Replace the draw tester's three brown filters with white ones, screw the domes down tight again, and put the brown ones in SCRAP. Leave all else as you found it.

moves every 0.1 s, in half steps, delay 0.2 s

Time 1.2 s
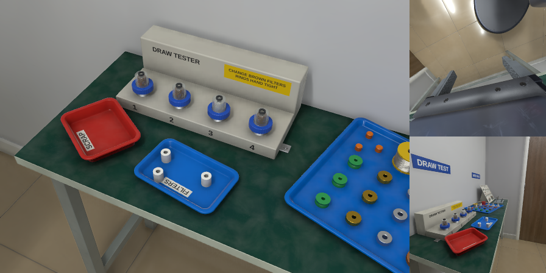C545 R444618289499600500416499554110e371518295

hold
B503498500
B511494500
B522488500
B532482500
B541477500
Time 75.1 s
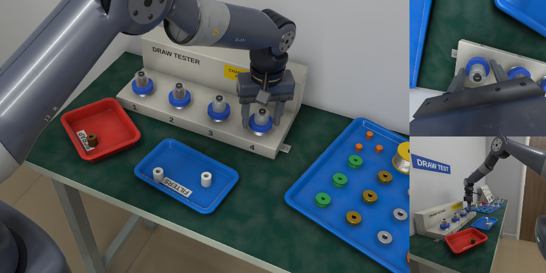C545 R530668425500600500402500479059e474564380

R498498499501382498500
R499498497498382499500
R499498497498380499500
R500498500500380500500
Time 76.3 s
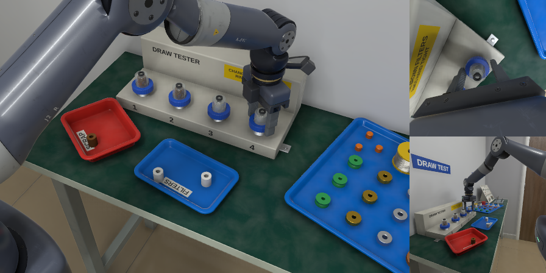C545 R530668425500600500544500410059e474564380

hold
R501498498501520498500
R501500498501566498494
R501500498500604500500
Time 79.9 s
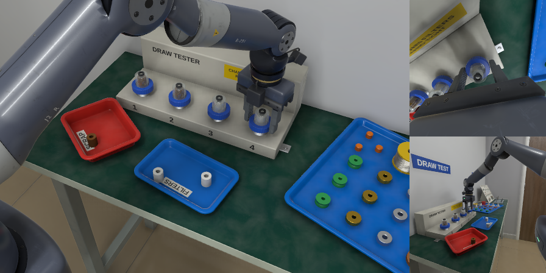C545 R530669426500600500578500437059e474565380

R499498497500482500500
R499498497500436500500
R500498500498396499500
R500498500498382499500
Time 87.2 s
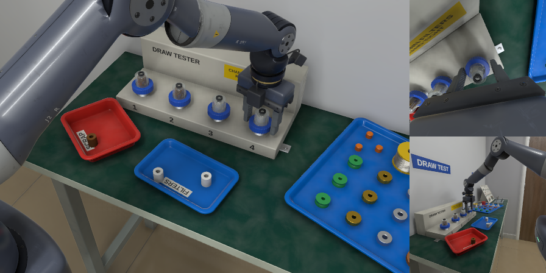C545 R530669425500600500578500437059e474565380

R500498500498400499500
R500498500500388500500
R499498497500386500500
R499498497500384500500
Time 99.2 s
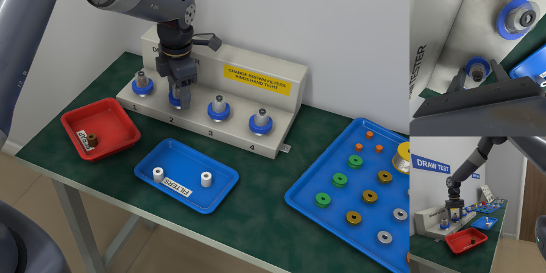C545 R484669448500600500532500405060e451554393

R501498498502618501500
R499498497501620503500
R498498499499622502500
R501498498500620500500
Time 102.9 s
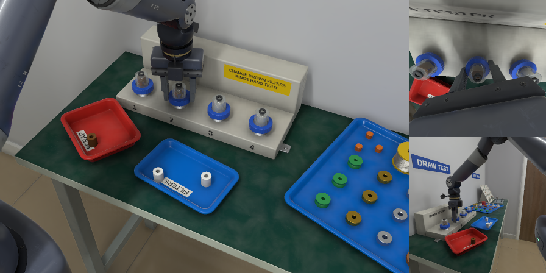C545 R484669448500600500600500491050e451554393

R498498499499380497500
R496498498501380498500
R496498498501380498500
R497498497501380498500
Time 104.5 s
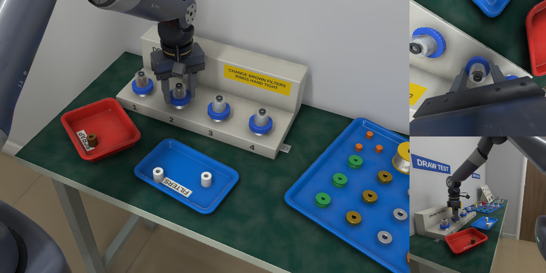C545 R484668448499600500412499453050e451554393

R500498496502380496500
R499498497502380496500
R499498497502380496500
R499498497501378498500
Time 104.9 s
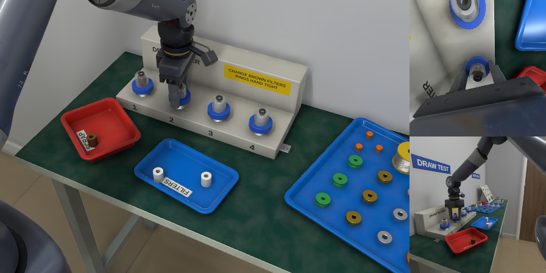C545 R484668448499600499481499402050e451554393

R499498497501380498500
R499498497501406498500
R499498497502454501500
hold
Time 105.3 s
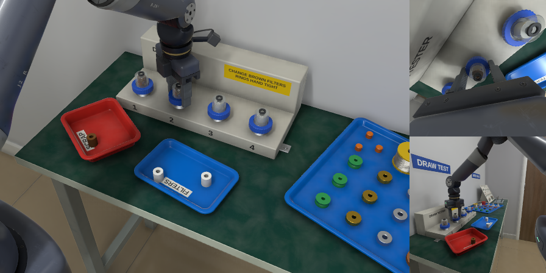C545 R484668448500600500563500423050e450554393

hold
hold
R499498497500502500510
R499498497500502500509
hold
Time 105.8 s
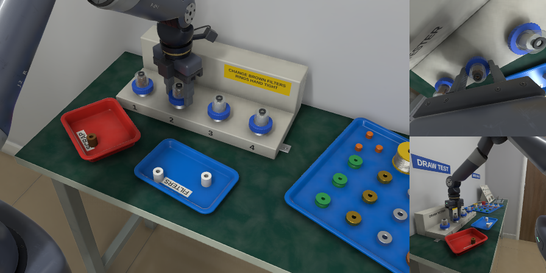C545 R484668448500600500572500431050e450554393

R500500500502500501500
R500500500502526501500
R501498498502574501500
R501496498500608500500
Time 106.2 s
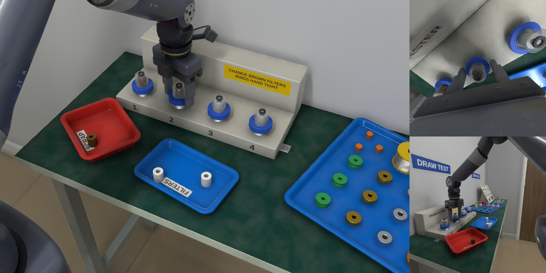C545 R484668448500600500572500431059e450554393

R499498497500620500500
R499500497502620501500
R499498497502620501500
R501498498501620503500
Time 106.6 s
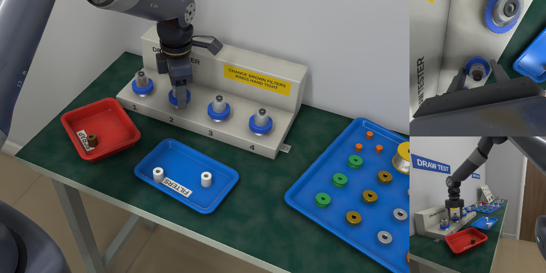C545 R484668448500600500510500400059e450554393

R501498498499620502500
R499498497499620502500
R498498499500620500500
R499498497502620501500
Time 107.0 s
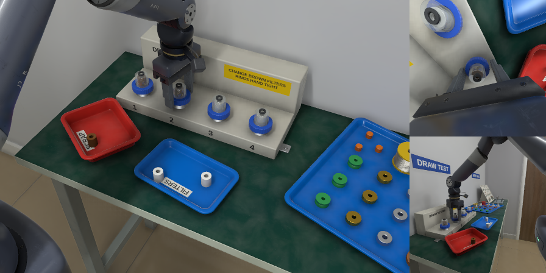C545 R484668448500600500428500430059e451554393

R501498498502618501500
R501498498500620500500
R499498497500620500500
R499498497502620501500
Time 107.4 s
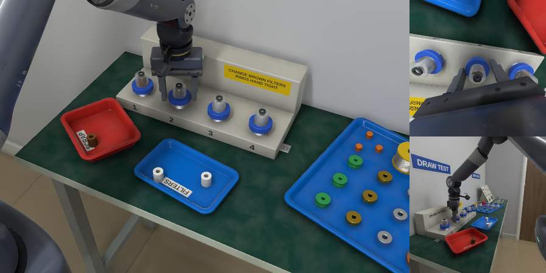C545 R484668448500600500401500512059e450554393

R499498497502620501500
R501498498501620503500
R501498498501618503500
R499498497500620500500
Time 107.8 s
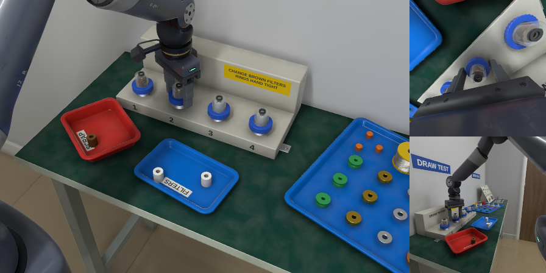C545 R484668448500600500449500586059e450554393

R499498497500620500500
R498498499502620501500
R501498498502618501500
R501498498502620501500
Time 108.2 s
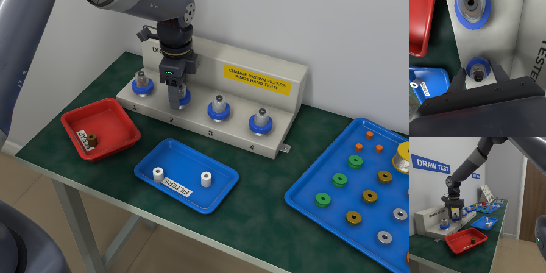C545 R484668448500600499535501594059e450554393

R501498498500620500500
R499500497500620500500
R499500497502620501500
R499498497502592501500
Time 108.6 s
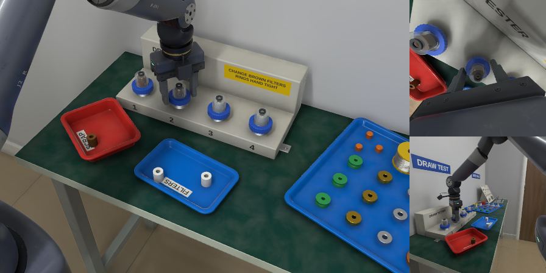C545 R484668448500600500595500531059e450554393

R499496497500544500500
hold
R500498500
hold
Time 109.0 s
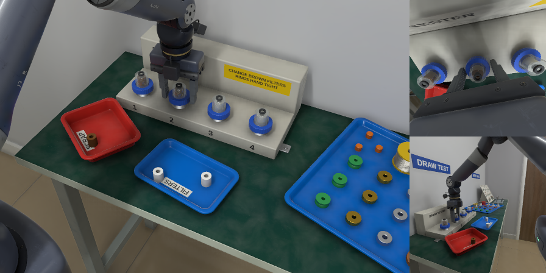C545 R484668448500600500595500467059e450554393

hold
R499498497500500500487
hold
hold
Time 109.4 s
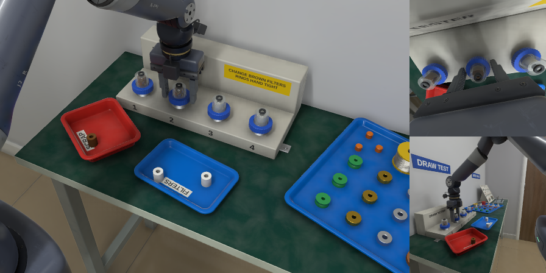C545 R484668448500600500595500467059e450554393

hold
R499498497502474501500
R499498497500426500494
R499498497500392500500
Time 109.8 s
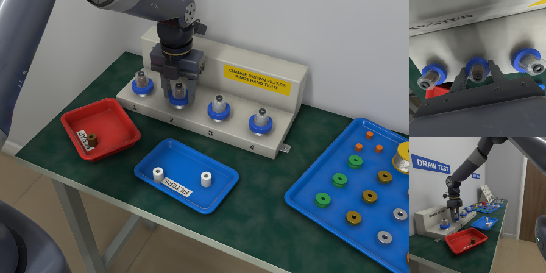C545 R484668448500600500594500467050e450554393

R499498497500380500500
R499498497498380499500
R499498497498380499500
R499498497499382497500
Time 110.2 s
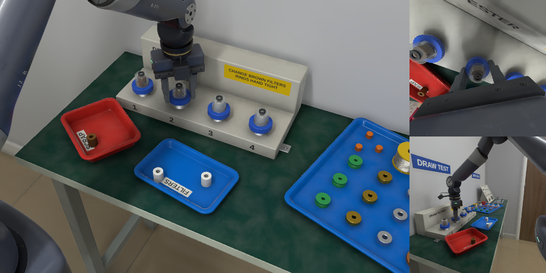C545 R484668448500600500593500536050e451554393

R497498497501380498500
R497498497501380498500
R497498497501380498500
R497498497501380498500
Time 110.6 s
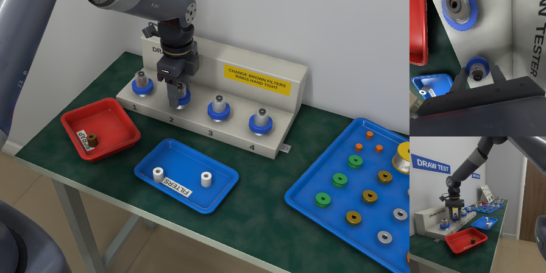C545 R484668448500600500530500595050e451554393

R497498497501382498500
R497498497498380499500
R497498497498380499500
R497498497498382499500
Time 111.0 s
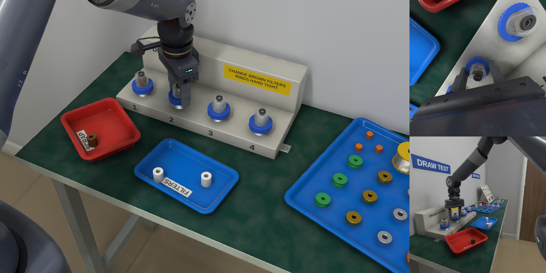C545 R484668448500600500444500583050e450554393

R497498497499380497500
R497498497499380497500
R498498495499380497500
R500498496499378497500
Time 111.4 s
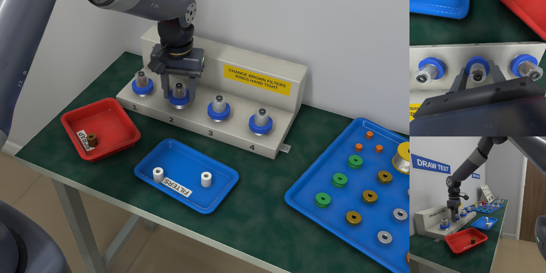C545 R484668448499600500400499508050e451554393

R500498496500380496500
R499498497500380496500
R499498497502380496500
R499498497502380496500
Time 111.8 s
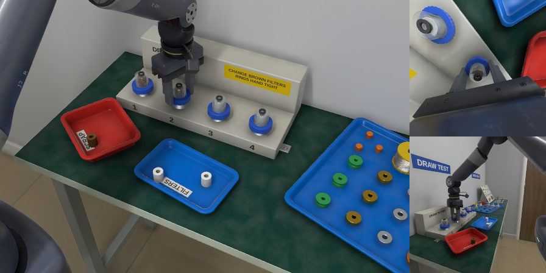C545 R484668448499600500432499427050e451554393

R499498497502380496500
R499498497503380499500
R499498497502380501500
R499498497502406501500
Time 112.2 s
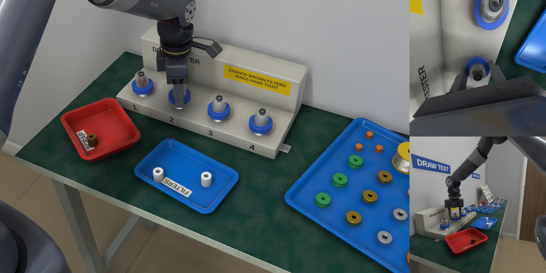C545 R484668448500600499515499401050e450554393

R499498497502454501500
hold
hold
R499498497502500501510
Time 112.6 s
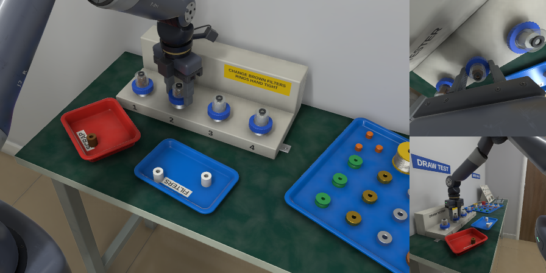C545 R484668448500600500572500430050e450554393

R499498497502500501509
hold
hold
R500500500500510500500
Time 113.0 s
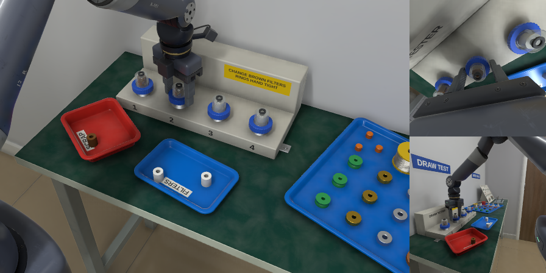C545 R484668448500600500572500431059e450554393

R501500498500552500500
R499498497500594500500
R499498497502616501500
R500498500502620501500
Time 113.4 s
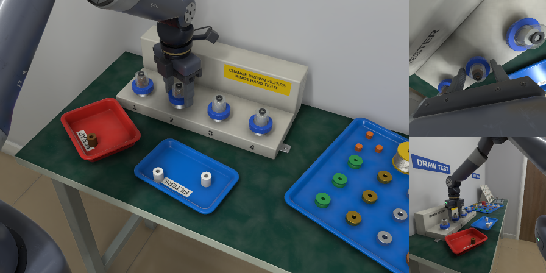C545 R484668448500600500567500425059e450554393

R501498498499618502500
R499498497499610502500
R499498497500570500500
hold
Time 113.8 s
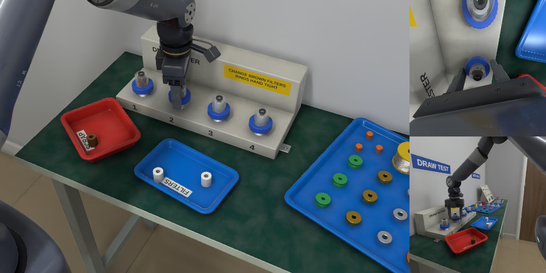C545 R484668448500600500488500401059e450554393

R501498498500504500500
hold
hold
R499498497500500500487
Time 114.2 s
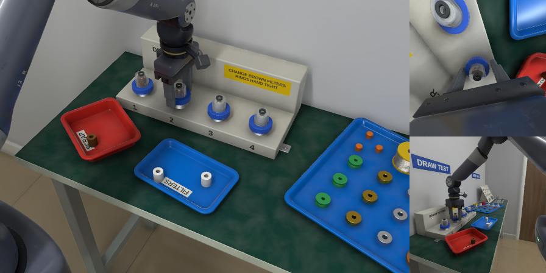C545 R484668448500600500448500415059e450554393

hold
hold
hold
R499498497500492500500
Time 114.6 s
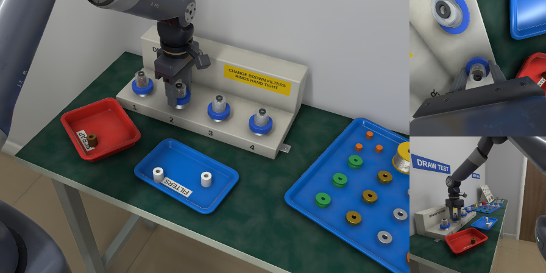C545 R484668448500600500448500415050e450554393

R499498497500450500494
R499496497501404498500
R499496497501384498500
R499494497500380500500
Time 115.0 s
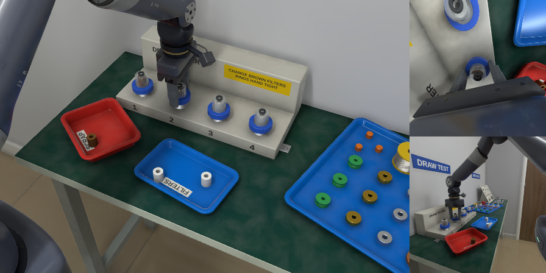C545 R484668448500600500462500408050e450554393

R499494497501380498500
R499494497501388498500
R499498497500430500500
hold
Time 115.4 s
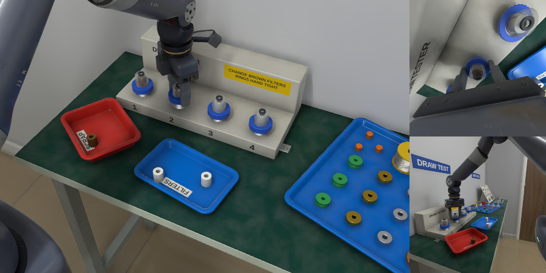C545 R484667448500600500556500417050e450554393

hold
hold
R501498498500500500510
R501498498500500500506
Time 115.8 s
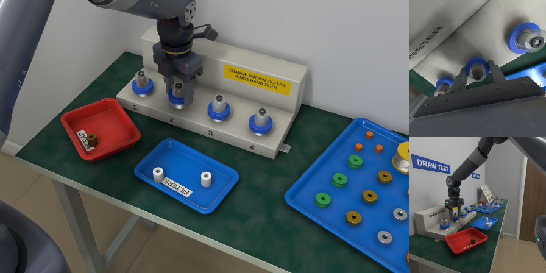C545 R484667448500600500572500430050e450554393

hold
hold
R499496497
R499488497
R499480497
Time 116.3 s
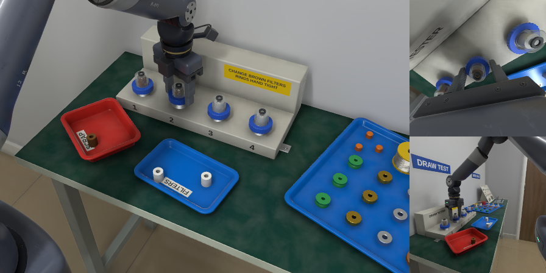C545 R484667448500600500572500430056e450554393

R500478496
R500482496
R501488498
hold
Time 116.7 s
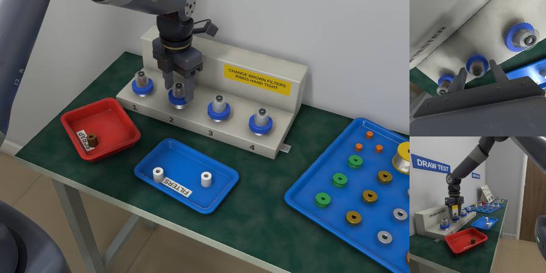C545 R484664447500600500572500430056e450552391

hold
hold
R499498497500500500472
hold
hold
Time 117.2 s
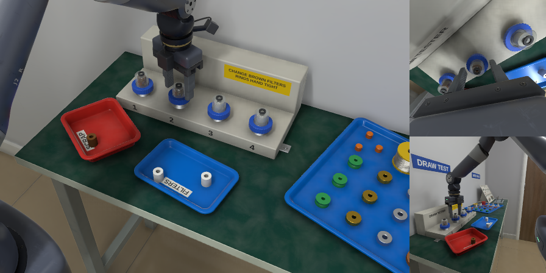C545 R484663448500600500572500430056e450551391

hold
hold
R501500498
R501496498
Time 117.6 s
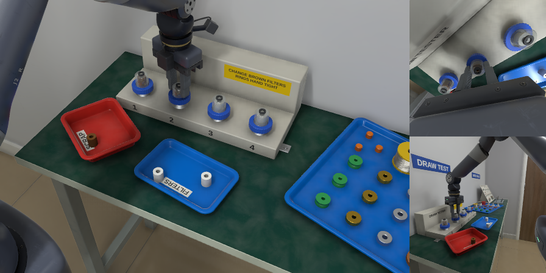C545 R484663448500600500572500430030e449551391

R501490498500500500497
R499478497
R499468497
R499460497
R501454498
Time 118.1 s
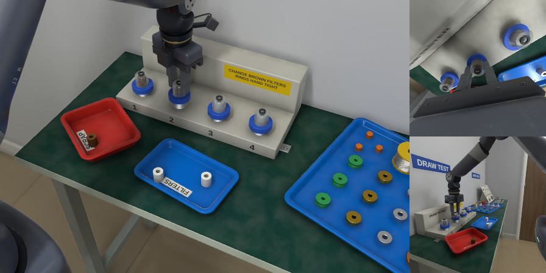C545 R484661448500600500572500430030e449550390

R514454502500502500500
R544456510500506500500
R564480514500510500500
R568520513500510500500
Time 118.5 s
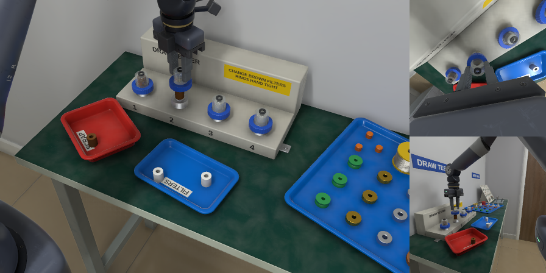C545 R485652448500600500571500430030e448547388

R550548510500506500500
R522556505
R504552500
R499546497
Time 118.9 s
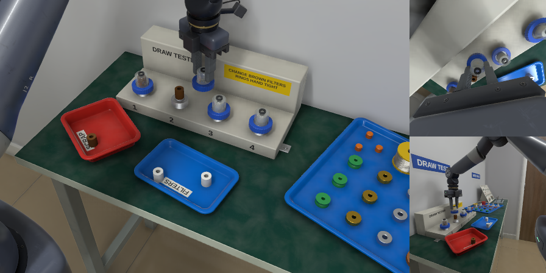C545 R499656451499600499567500426030e455555391

R499538497
R499526497
R499516497
R500508500
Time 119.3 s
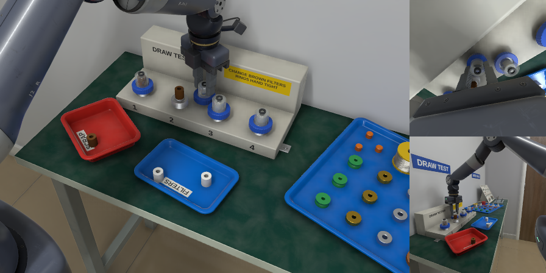C545 R499665451500600500567500426030e457560393

R500504500
hold
hold
R499500497500500500510
hold
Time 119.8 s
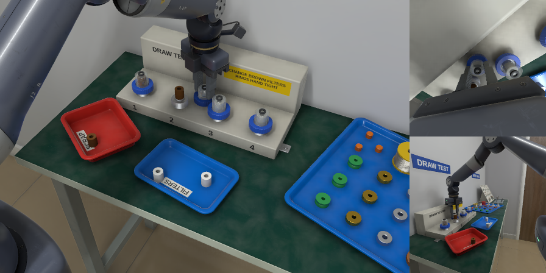C545 R499667451500600500567500426030e458562394

hold
hold
R501492498
R501480498
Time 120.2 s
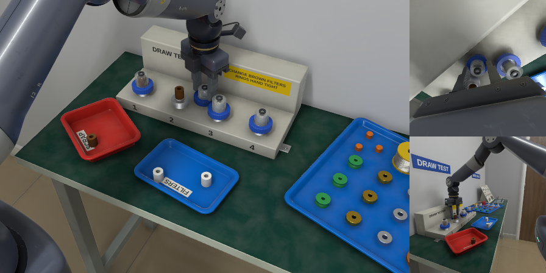C545 R499668451500600499567500426040e458562394

R501468498
R499458497
R481456494500498500500
R453458489502494501500
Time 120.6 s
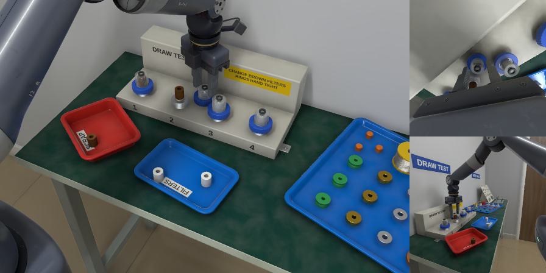C545 R499664451500600500567500426040e457560393

R433478483500492500500
R434510481500492500500
R452532486500494500500
R477534493500496500500
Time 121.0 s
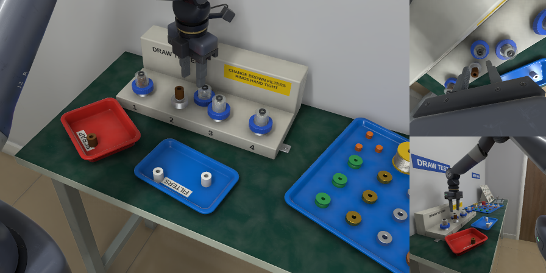C545 R493656450500600500569501428040e451551390

R494528498
R501518498
R501510498
hold
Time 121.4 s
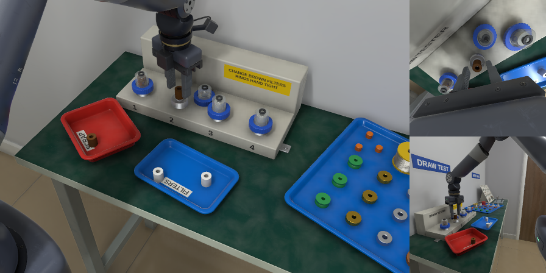C545 R484662447500600500572500430040e449551391

hold
hold
R499498497500500500477
hold
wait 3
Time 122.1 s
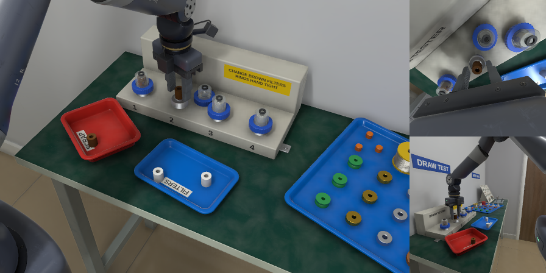C545 R484665447500600500572500430040e450552392

hold
hold
R501498498
R501494498
